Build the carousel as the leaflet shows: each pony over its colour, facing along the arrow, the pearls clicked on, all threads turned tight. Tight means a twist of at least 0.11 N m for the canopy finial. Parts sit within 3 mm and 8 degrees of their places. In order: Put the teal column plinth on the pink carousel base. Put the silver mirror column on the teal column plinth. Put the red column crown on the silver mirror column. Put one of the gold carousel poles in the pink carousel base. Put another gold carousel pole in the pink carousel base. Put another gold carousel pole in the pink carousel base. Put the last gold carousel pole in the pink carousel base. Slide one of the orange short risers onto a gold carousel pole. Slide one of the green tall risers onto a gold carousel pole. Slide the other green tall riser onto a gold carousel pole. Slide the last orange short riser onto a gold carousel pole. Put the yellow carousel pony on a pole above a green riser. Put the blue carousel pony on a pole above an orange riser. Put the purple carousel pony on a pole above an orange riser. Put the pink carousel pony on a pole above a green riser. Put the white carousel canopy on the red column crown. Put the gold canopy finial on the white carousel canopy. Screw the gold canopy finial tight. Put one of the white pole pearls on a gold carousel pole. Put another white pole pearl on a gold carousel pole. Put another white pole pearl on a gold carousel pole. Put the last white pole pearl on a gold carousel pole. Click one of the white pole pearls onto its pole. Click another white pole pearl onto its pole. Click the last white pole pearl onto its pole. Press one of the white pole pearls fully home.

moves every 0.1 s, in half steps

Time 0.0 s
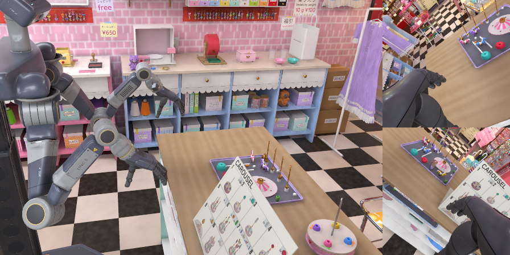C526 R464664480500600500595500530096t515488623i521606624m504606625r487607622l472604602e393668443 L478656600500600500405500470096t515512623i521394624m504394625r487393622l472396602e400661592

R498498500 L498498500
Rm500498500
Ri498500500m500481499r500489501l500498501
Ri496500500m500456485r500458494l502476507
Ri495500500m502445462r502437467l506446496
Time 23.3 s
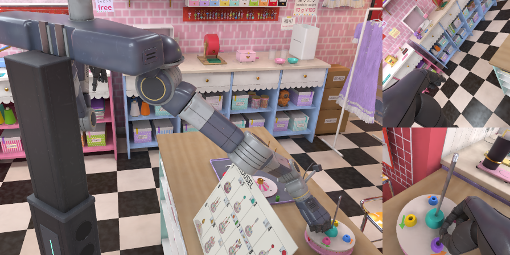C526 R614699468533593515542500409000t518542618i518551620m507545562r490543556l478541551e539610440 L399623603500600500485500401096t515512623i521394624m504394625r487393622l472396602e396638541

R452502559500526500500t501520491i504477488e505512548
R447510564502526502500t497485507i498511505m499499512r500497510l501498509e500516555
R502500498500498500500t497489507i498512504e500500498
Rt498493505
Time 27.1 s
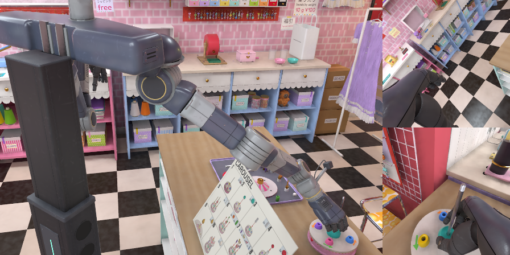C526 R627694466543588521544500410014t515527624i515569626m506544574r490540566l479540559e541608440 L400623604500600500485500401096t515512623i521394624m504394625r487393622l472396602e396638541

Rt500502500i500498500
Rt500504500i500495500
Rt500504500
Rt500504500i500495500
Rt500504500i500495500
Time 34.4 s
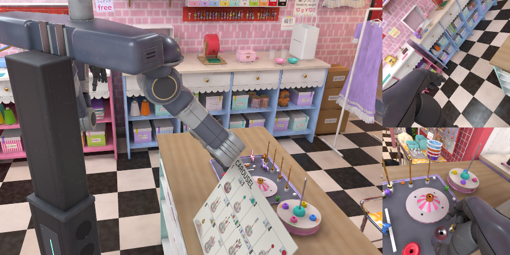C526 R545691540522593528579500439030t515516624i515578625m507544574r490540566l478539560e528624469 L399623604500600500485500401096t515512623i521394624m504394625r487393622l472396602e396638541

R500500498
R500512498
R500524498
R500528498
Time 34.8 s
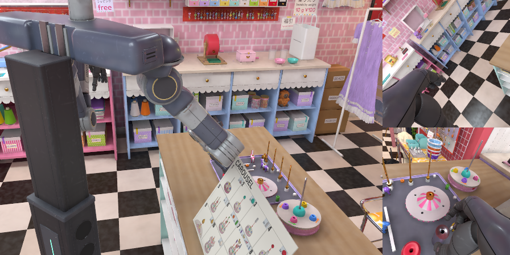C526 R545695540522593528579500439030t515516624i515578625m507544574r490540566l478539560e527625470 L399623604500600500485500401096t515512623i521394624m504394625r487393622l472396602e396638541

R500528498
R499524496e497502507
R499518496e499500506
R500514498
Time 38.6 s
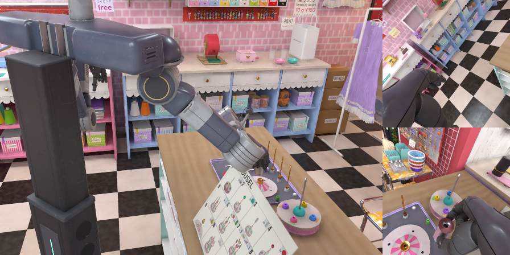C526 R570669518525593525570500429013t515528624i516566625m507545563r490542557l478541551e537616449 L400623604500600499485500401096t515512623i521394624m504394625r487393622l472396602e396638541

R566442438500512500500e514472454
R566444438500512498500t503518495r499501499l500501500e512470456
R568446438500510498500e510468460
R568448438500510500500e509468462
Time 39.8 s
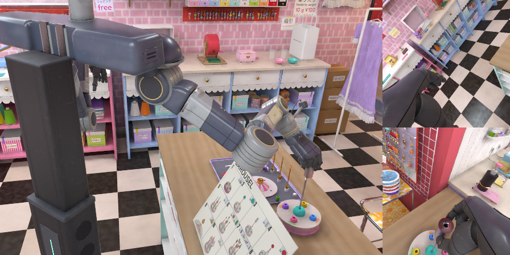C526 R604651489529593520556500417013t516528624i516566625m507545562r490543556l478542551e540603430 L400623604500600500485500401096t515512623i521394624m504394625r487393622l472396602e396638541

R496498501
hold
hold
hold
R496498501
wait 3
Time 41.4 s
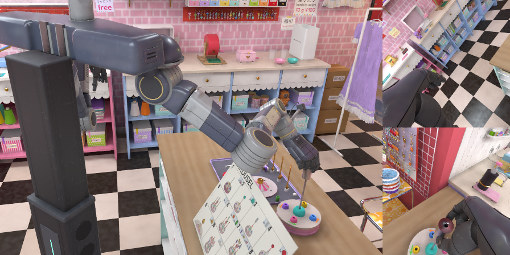C526 R602654490529594519557500417013t516528624i516566625m507545562r490543556l478542551e540604431 L400623604500600500485500401096t515512623i521394624m504394625r487393622l472396602e396638541

R498508498
R498512498
R498518498
R496524501
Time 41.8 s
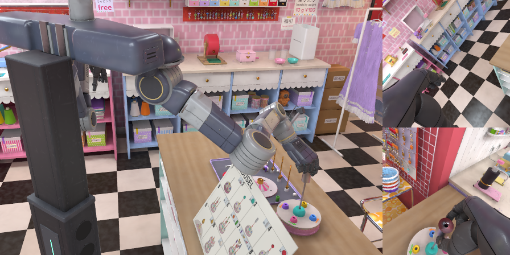C526 R603657490529594519556500417013t516528624i516566625m507545562r490543556l478542551e539606432 L400623604500600500485500401096t515512623i521394624m504394625r487393622l472396602e396638541

R496534501e499508508
R498544498
R498550500
R498556500
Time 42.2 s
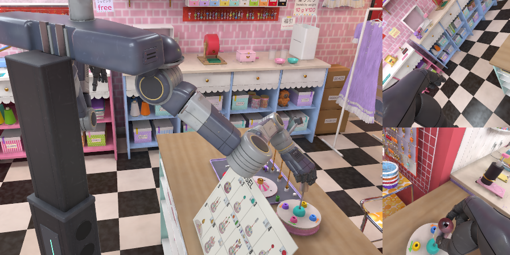C526 R603668490529594519556499417013t516528624i516566625m507545562r490543556l478542551e538609433 L400623604500600500485500401096t515512623i521394624m504394625r487393622l472396602e396638541

R498556498e494518515
R496556499e496514517
R498556498
R498554498
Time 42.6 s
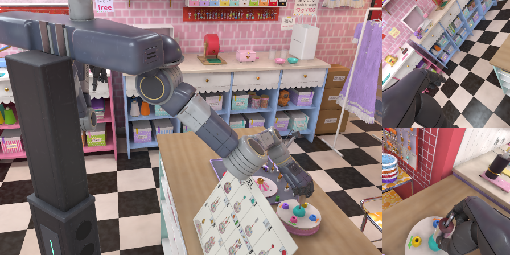C526 R603681490529594519557500418013t516528624i516566625m507545562r490543556l478542551e536613436 L400623604500600500485500401096t515512623i521394624m504394625r487393622l472396602e396638541

R496542499
R498526498
R498514500
R498504500
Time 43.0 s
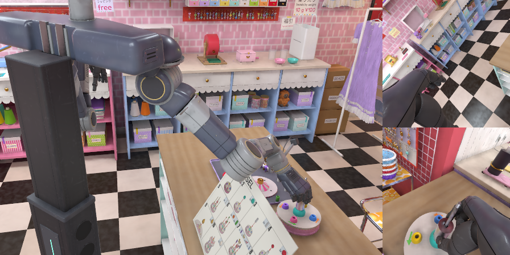C526 R603687490529594519556499417013t516528624i516566625m507545562r490543556l478542551e535616438 L400623604500600500485500401096t515512623i521394624m504394625r487393622l472396602e396638541

R498500498
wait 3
Rt501509498i501491498
Rt500499500i500499500
Rt500499500i500501500
Rt500498500i500503500
Rt500497500i500504500
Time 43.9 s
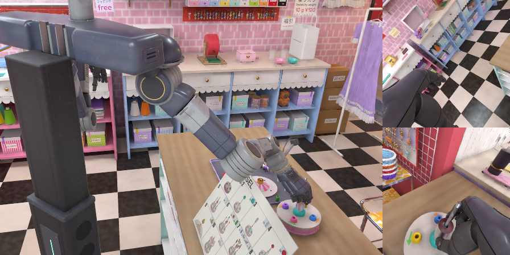C526 R602687490529594519557500417017t516525624i516569625m507545562r490543556l478542551e534616438 L400623604500600500485500401096t515512623i521394624m504394625r487393622l472396602e396638541

Rt500491500i500508500m500499503r500499502l500499501
Rt500486500i500512500m500499506r501497503l501498505
Ri500510500r500498506l500499503
Ri499506500m500500506r500499504l501498505
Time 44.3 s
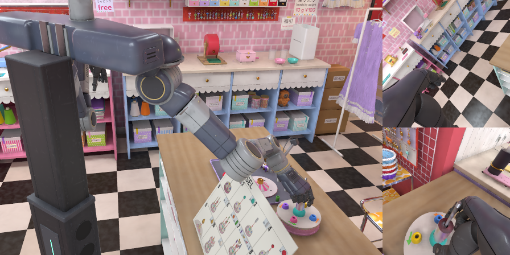C526 R602687490529594519556499417035t516512624i516581625m507544568r490540560l478541555e534616438 L400623604500600500485500401096t515512623i521394624m504394625r487393622l472396602e396638541

Ri499503500m499500506l501499504
Rr500500502
Rm500500503r500500502
R496490499r500500502l500500502
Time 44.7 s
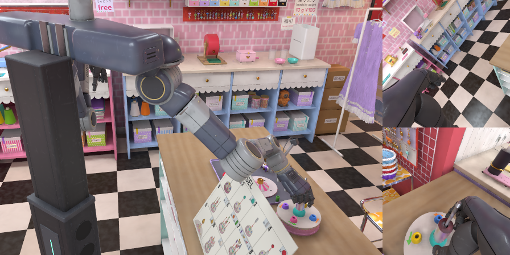C526 R602687490529594519557500417037t516511624i515582625m506544574r490540563l479539558e534616438 L400623604500600500485500401096t515512623i521394624m504394625r487393622l472396602e396638541

R493474497t499500500r500500502
R485456492r500500502e505486479
R470446490r500500502e502484469
R453440495500498500500e495488468
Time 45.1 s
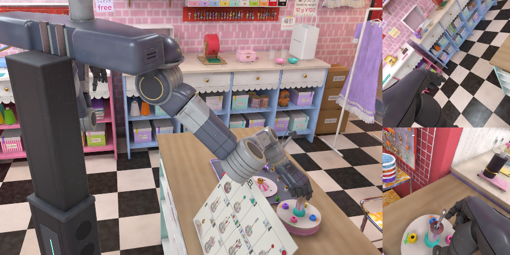C526 R598677489529594519557499418038t515511624i515582625m506544574r490540566l478539560e535613433 L400623604500600500485500401096t515512623i521394624m504394625r487393622l472396602e396638541

R438434507498494500500
R428436522498492500500
R421444540500492500500e503500504
R417456552500492502500e509502521
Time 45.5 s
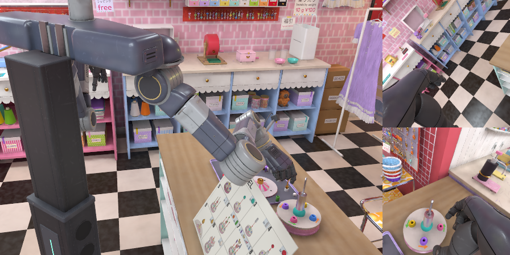C526 R582664495528594521561499421038t515511624i515582625m506544574r490540566l478539560e534612430 L400623604500600500485500401096t515512623i521394624m504394625r487393622l472396602e396638541

R418468562500490502500e511508537
R419480570500488500500e509514551
R422488574500488500500e509516561
R424498576500490502500e508516570
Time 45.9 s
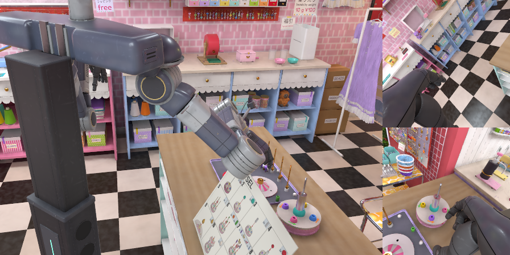C526 R564660511526594523568499427038t515511624i515582625m506544574r490540566l478539560e536615440 L400623604500600500485500401096t515512623i521394624m504394625r487393622l472396602e396638541

R428508579500490502500e503518576
R435516580500488500500e497518579
R439526581500488500500e491516580
R445536581502490500500e487514581
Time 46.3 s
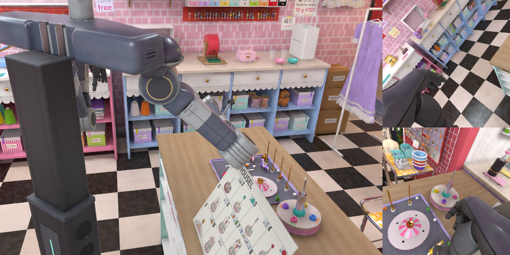C526 R550665529523594525574499432038t515511624i515582625m506544574r490540566l478539560e535619457 L400623604500600500485500401096t515512623i521394624m504394625r487393622l472396602e396638541

R451546580502490500500e483512577
R460556576500490500500e478510574
R470568571500492502500e474510570
R481576563502494502500e471508563
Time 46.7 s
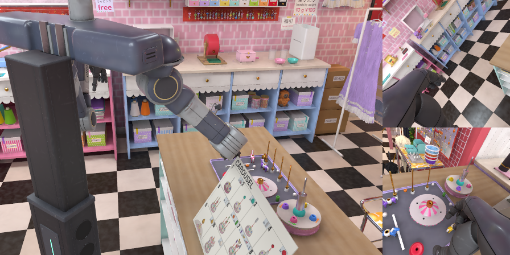C526 R542679546521594526578500437038t515511624i515582625m506544574r490540566l478539560e530621474 L399623604500600500485500401096t515512623i521394624m504394625r487393622l472396602e396638541

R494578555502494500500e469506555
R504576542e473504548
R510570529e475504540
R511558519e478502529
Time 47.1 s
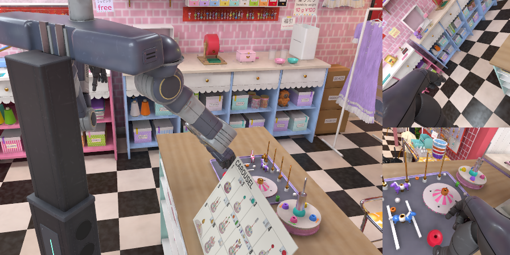C526 R543695555521594527579499439038t515511624i515582625m506544574r490540566l478539560e523622485 L399623604500600500485500401096t515512623i521394624m504394625r487393622l472396602e396638541

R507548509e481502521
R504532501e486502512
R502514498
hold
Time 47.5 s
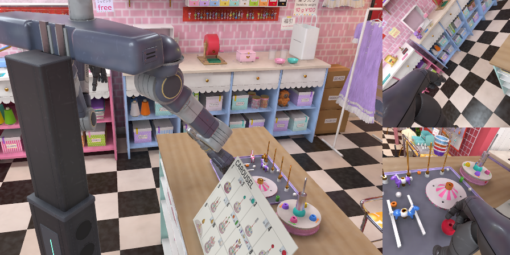C526 R543702556521594527579500439038t515511624i515582625m506544574r490540566l478539560e520623489 L399623604500600500485500401096t515512623i521394624m504394625r487393622l472396602e396638541

hold
R500498498500498500500
hold
R505496489
R511494476
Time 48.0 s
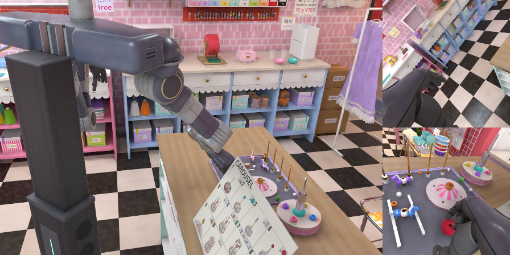C526 R544701555521594527580500439038t515511624i515582625m506544574r490540566l478539560e521623487 L399623604500600499485500401096t515512623i521394624m504394625r487393622l472396602e396638541

R514496468
R514500468
R509502477
R503502490
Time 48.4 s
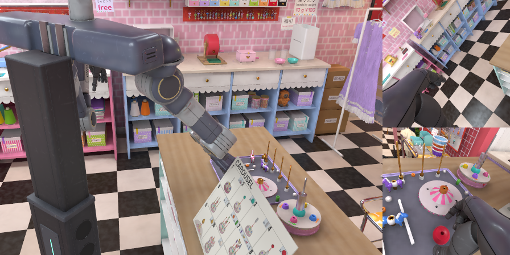C526 R547701549521594527580500439038t515511624i515582625m506544574r490540566l478539560e523625481 L399623604500600500485500401096t515512623i521394624m504394625r487393622l472396602e396638541

R499500496
hold
hold
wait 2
R502498498
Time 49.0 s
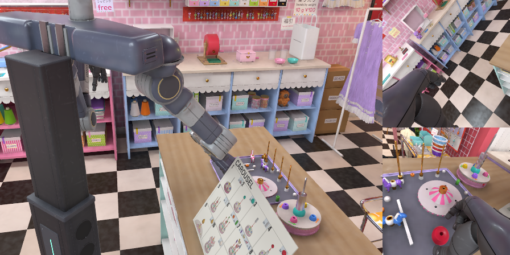C526 R547701549521594527580500439038t515511624i515582625m506544574r490540566l478539560e523625480 L399623604500600500485500401096t515512623i521394624m504394625r487393622l472396602e396638541

hold
R502500498
hold
hold
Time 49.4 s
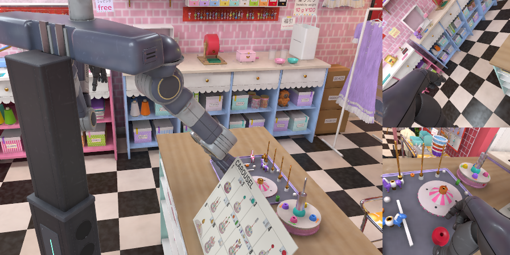C526 R547702549521594527580500439038t515511624i515582625m506544574r490540566l478539560e523625480 L399623604500600499485500401096t515512623i521394624m504394625r487393622l472396602e396638541

R499510496
R497522496
R498524498
R500520498
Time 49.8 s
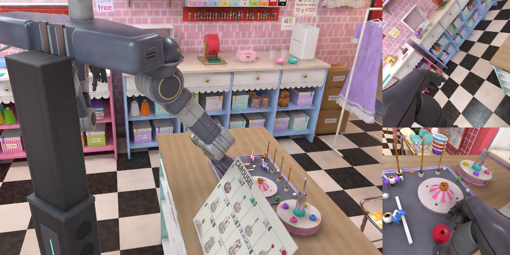C526 R547705549521594527580500439038t515511624i515582625m506544574r490540566l478539560e521626482 L399623604500600500485500401096t515512623i521394624m504394625r487393622l472396602e396638541

R500514498
R498510498
hold
hold
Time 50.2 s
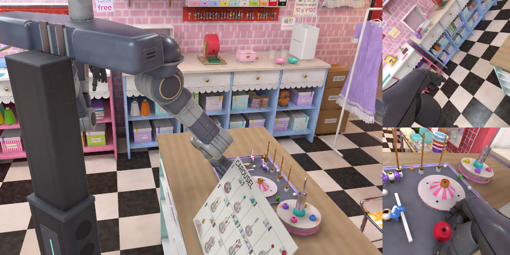C526 R547708549521594527580500439038t515511624i515582625m506544574r490540566l478539560e520626482 L399623604500600500485500401096t515512623i521394624m504394625r487393622l472396602e396638541

hold
Rt500505500i500495500
hold
Rt500505500i500495500
Rt500504500i500495500
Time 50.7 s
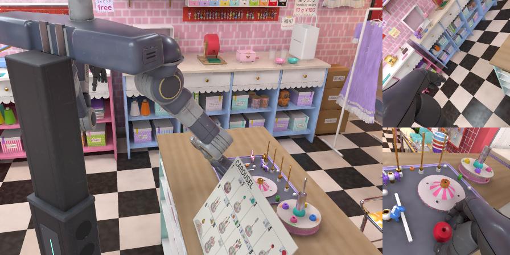C526 R547708549521594527580500439030t515516624i515577625m506544574r490540566l478539560e520626482 L399623604500600499485500401096t515512623i521394624m504394625r487393622l472396602e396638541

Rt500503500i500495500
Rt500503500i500495500
Rt500504500i500495500
Rt500504500i500495500
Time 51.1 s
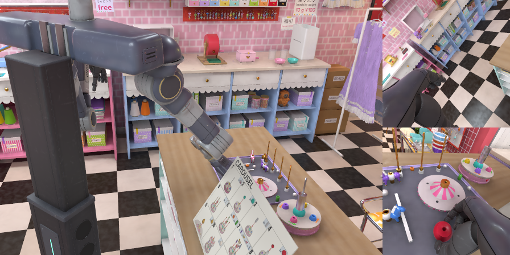C526 R547708549521594527580500439023t515519624i515571625m507544574r490540566l478539560e520626482 L399623604500600499485500401096t515512623i521394624m504394625r487393622l472396602e396638541

Rt500504500i500495500
hold
Rt501511498i502489497m500500498r500501498l501500498
Rt502518496i503483495m500500497r500500497
R500490498t502520495i503482494m500500497r500500497l501500497
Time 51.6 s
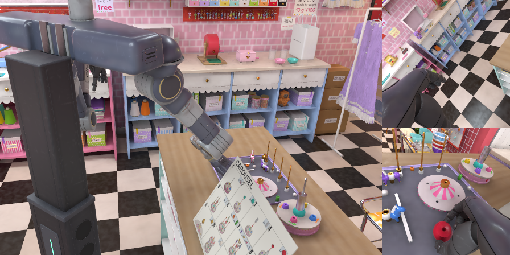C526 R547708549521594527580500439021t515521624i516569625m507544572r490540564l479539558e520626482 L399623604500600499485500401096t515512623i521394624m504394625r487393622l472396602e396638541

R502472498t502521495i502481494m500500497r500500497e513492494
R508458487502502500500m500500497r500500497l501500497e524490482
R518452471500506500500m500500497r500500497
R530448455500508500500m500500497r500500497l500500498
